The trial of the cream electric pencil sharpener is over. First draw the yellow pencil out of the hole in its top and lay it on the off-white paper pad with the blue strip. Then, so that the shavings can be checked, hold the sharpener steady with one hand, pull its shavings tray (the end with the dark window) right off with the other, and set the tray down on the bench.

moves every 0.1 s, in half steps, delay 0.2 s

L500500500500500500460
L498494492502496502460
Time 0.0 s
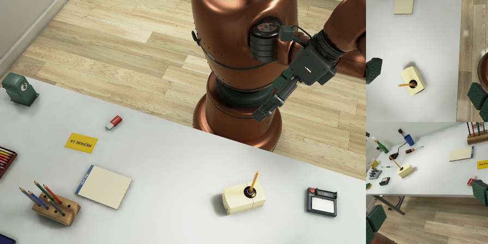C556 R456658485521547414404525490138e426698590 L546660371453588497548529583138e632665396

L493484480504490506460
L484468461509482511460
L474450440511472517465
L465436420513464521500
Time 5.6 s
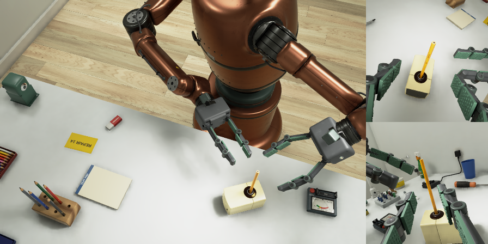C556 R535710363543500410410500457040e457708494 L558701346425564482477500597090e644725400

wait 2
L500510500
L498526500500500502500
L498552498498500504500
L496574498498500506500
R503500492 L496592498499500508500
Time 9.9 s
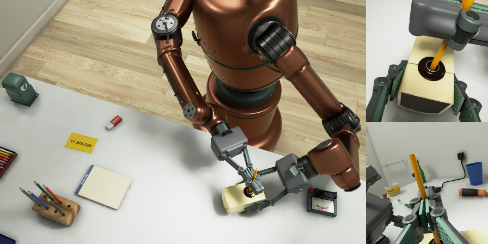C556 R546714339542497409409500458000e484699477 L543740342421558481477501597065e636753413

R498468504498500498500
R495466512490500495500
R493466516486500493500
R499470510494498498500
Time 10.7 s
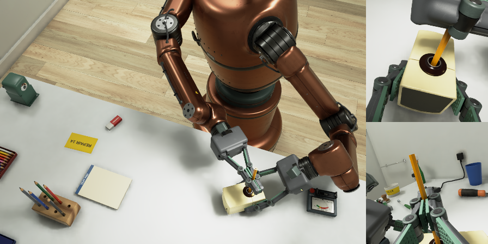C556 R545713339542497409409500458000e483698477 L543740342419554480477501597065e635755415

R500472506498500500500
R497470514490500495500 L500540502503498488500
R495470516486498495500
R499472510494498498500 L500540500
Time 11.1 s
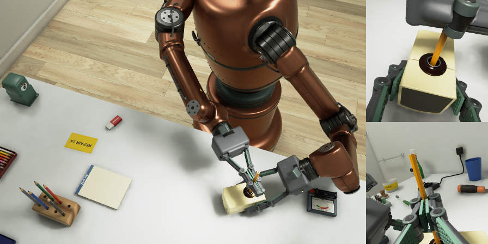C556 R546713338541501409409500459000e484697477 L543740342418554481477501597065e635755415

R504474500504498504500
R510466493512498507500
R509464491517500509500
R506464498508500505500
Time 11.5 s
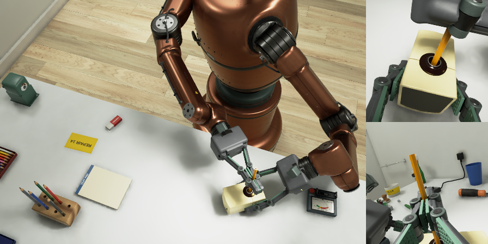C556 R545713339542498409409500458000e484698477 L543740342419554480477501597065e635755415

R500462506500500502500
R499464510496500500500
hold
R502466508
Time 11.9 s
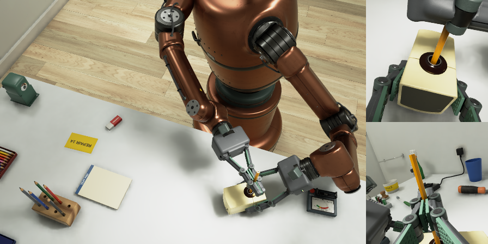C556 R546713338541501409409501459000e484696477 L544740342418554480476500597065e635755415

hold
hold
hold
R503470510494498500500 L500546500
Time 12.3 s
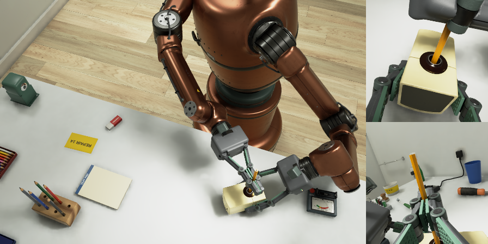C556 R545712338541499409409501459000e483697477 L544740342418554480476501597065e635755415

R503472512492498499500 L500548500
R505474510496498500500
R506472502504498506500
R512474495513498509500
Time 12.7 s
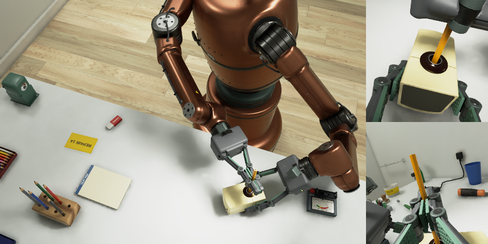C556 R545712339541496409409501459000e483701478 L544741342419554479477502597065e635756415

R510472493515498509500
R508472499508498505500
R503468508498500502500
R499468514492500499500
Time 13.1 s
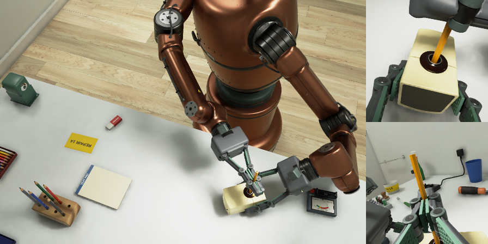C556 R546713337542501409409500458000e485694477 L544741342418554480476500597065e635756415

R497466516488500497500
R501468510494498498500
R504470502504498504500 L498542502
R510472495512498507500
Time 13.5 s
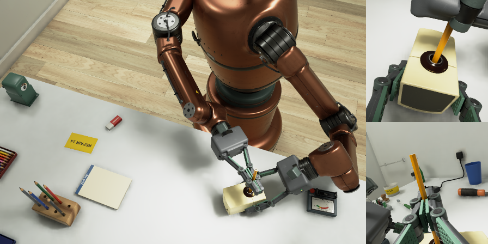C556 R545712339541496409409501459000e483701478 L544741342419554479476502597065e635756416

R510472493515498509500
R508472499508500505500
R502468508498500502500
R499468514490500499500
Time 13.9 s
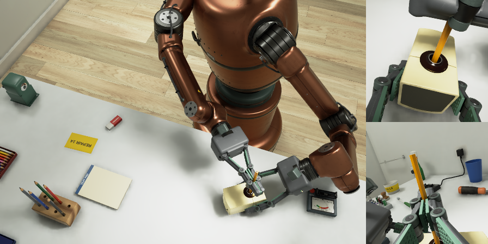C556 R546713337542501409409501458000e485693477 L544741342418554480476500597065e635756415

R497466516488498497500
R503468510494498500500
R506470502504498504500
R510472495512498507500
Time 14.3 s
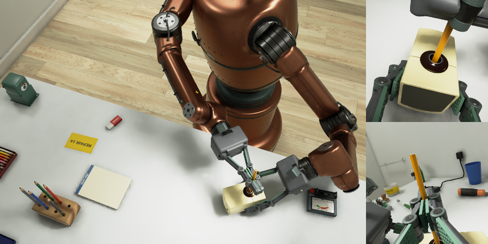C556 R545712339541497409409500459000e483701478 L544741342419555479476502597065e635756416

R510472493515498509500
R508470499508500505500
R502468506500500502500
R499468510496500500500
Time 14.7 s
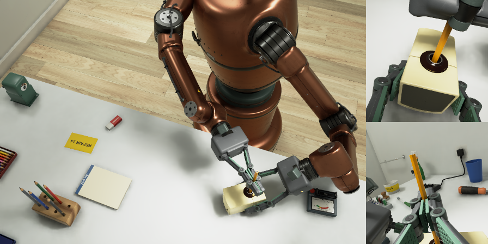C556 R546713337542502409409500458000e485693477 L544741342418554480476500597065e635756415

hold
hold
hold
hold
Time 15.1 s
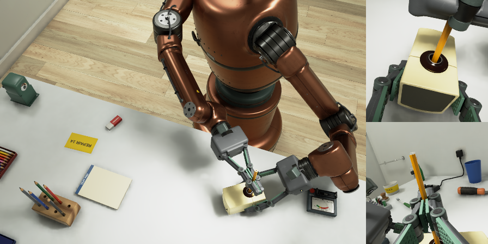C556 R545713338541499409409501459000e484697477 L544741342419555479476501597065e635756415

R497468508496498494500
R491466511491498487500
R492468506497498488500
R498470498508498496500
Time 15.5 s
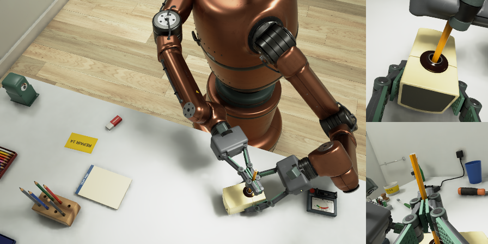C556 R545712339541497409409502459000e483699478 L543741342419555479476502597065e635755415

R505472492516498503500
R509474487520500507500
R504472496510500503500
R498470506498502496500
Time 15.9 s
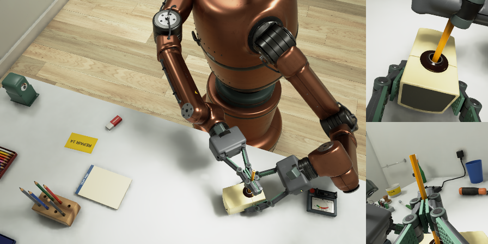C556 R545713338542500409409504458000e485693477 L543741342419555480476500597065e635755415

R493468516488502493500
R491468519483500491500
R499470510494498496500
R504474500506498502500
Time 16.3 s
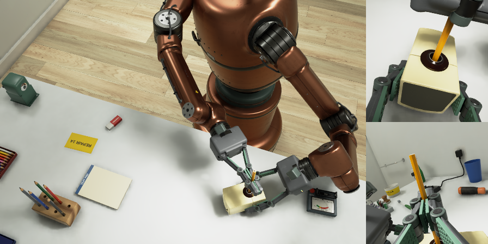C556 R544712338541496409409505459000e483700478 L544741342419555479476502597065e635755415

R509476491516498507500
R509476489519500509500
R506474498510500505500
R500472506498500498500
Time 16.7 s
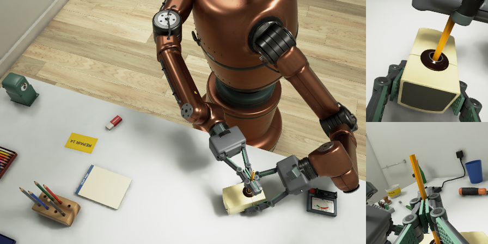C556 R544712337542500409409505458000e485694477 L544741342419555480476500597065e635756415

R495470516488500495500
R495468518484500493500
R499472510494500496500
R504474500506498502500
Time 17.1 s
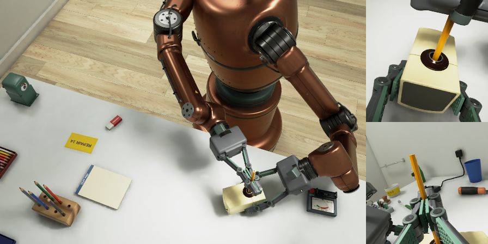C556 R544712338541496409409505459000e483699478 L544741342419555479476502597065e635755415

R509476491516498507500
R511476489519498509500
R508474498510500505500
R500472506500500500500
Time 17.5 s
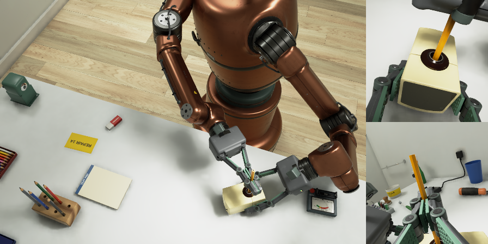C556 R544712337542500409409505458000e485693477 L544741342419555480476500597065e635756415

R497472510496500498500
R499472510496500498500
hold
hold
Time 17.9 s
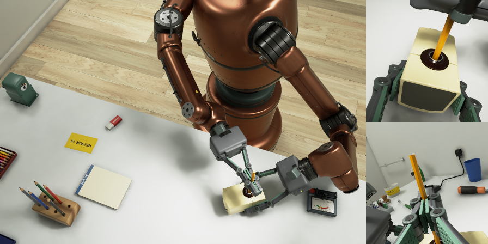C556 R544712338541499409409505459000e484696477 L543741342419555480476501597065e635755415

hold
hold
R504476504 L500530502
R504478504 L500522502
R504482504 L500514502
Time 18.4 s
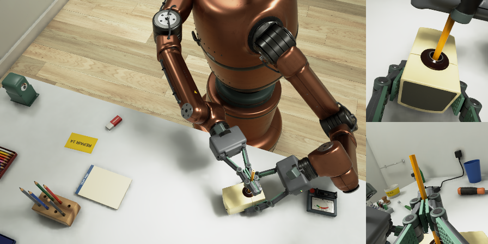C556 R544712338541498409409505459000e483697477 L543741342419555480476501597065e635755415

L498508502505500490520
R504488504 L498508500
hold
hold
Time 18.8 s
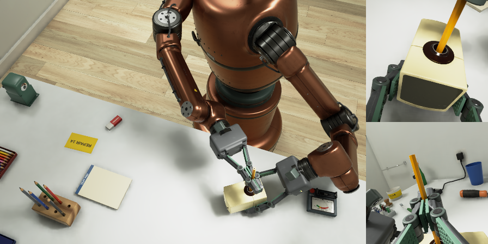C556 R544709338542498409409506458000e483694477 L544742342421558481476500597073e636754414

hold
hold
R500502504
R502504504500500504500 L500494502
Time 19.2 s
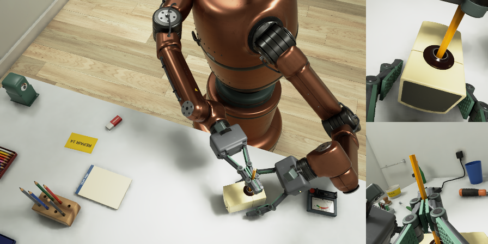C556 R544710338541499409409505459000e483694477 L543742342422559481476500597085e636753413

R504506504498500506500 L500490502
R506508504499500508500 L500486502
R508508503497500508500 L500484502
R506506504499500508500 L500484502
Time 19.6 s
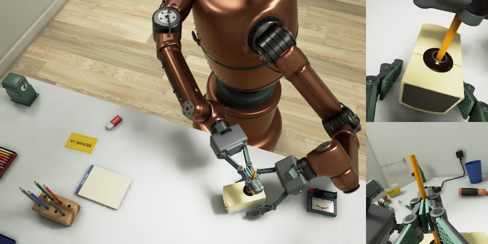C556 R545711338541499409409503459000e483695477 L543741342422559481476500597085e636752412

R504516504498500504516 L500482502
L500480502498500502500
L502474502498500504500e496502496
L504466504497500508500
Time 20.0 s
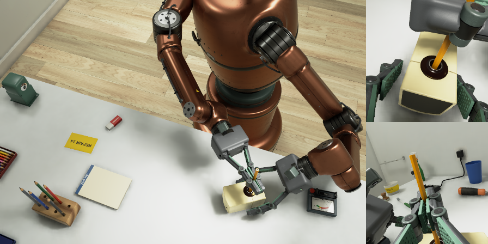C556 R546713339541499409409500459009e483697477 L543739342422559481476500597085e636751411

R500498500 L508456503497500514500
R500486502 L510450503495500516500
R500474502 L510448503495500518500
R500464502 L510448503495500518500
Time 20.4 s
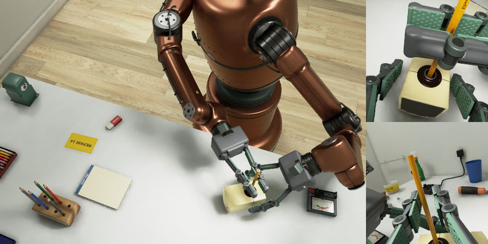C556 R546713339541499409409500459022e484697477 L544733342418554480476500597085e636752412

R500462502 L508454503497500516500
R500472502 L506466504
L504482502
R500492500
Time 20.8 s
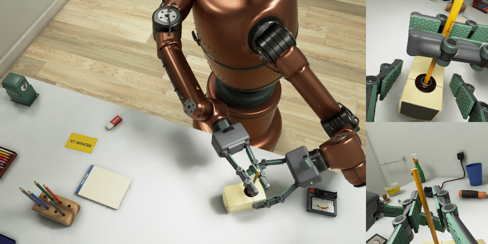C556 R546708339541500409409500459022e483693477 L546726343414547479476500597085e635753412

hold
hold
R500498502500500500478 L500498502498500500460
L500498502498500500460
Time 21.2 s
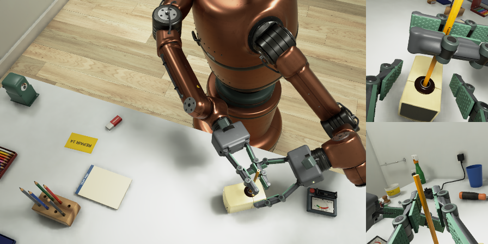C556 R546707338541500409409500459022e483692477 L546725343414546479476500597085e635753412

L500498502500500500460
L500500500500500500460
hold
hold
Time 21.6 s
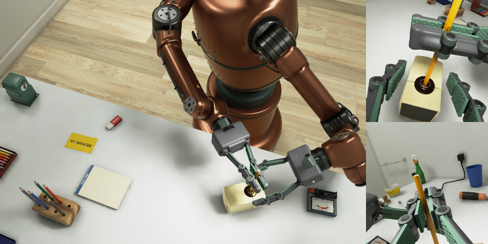C556 R546707339541500409409500459002e483692477 L546725343414546479476500597065e635753412

L500498502
hold
hold
hold
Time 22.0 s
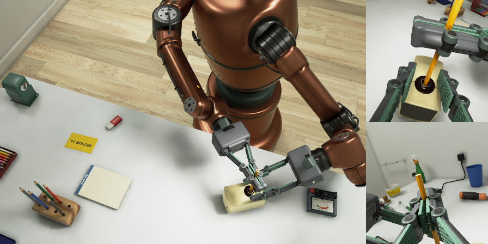C556 R546707339541499409409500459000e483692477 L546725343414546479476500597041e635753412

hold
hold
R500498504 L504508504500504500500
R502498506 L506518508500506500500
L506528508
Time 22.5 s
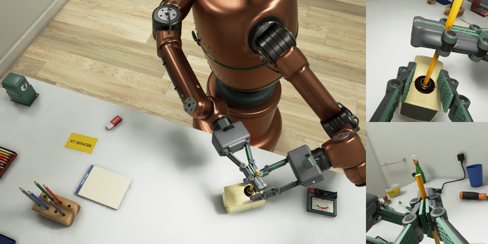C556 R546707339541500409409500459000e483692477 L546725343414546479477500597041e635754412

L504530506
R502496504 L502532504
R502492504 L502542502
R500488506498498498500 L500552502
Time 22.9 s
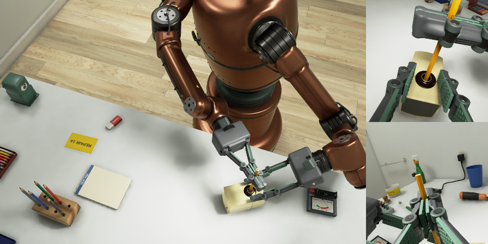C556 R546707339541499409409499459000e483694478 L547727344412544480478501598041e634756415

R499482510494498496500 L500558502e491522519
R500480504498498498500 L500560502
R502478496506500500500
R507480490512500503500
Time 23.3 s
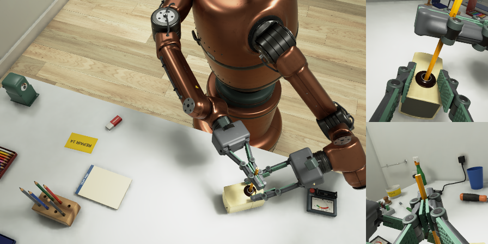C556 R546707340542496409409499458000e482697478 L547728344410539480478501598041e633759417

R507478486514500505500
R506478494508500503500
R500476502500500498500
R495474512492500495500
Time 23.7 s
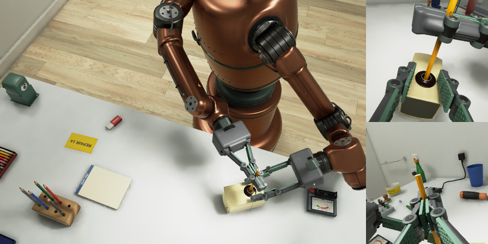C556 R547707339542502409409499458000e485688477 L547728344410538479478501598041e632760417

R491474515488500493500
R497476508496498494500
R502476498504498500500
R507480490512498505500
